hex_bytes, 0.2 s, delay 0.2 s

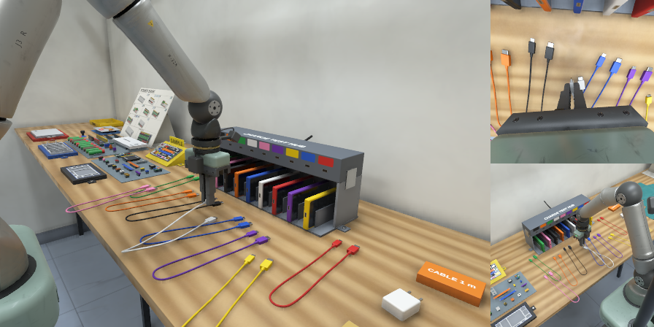R -89 294 708, 0 100 0, 75 0 -66, 6. Base. Camera 344, 0 28 96, 100 -1 0

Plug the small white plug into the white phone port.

9A79018088037F789FFFE800800800
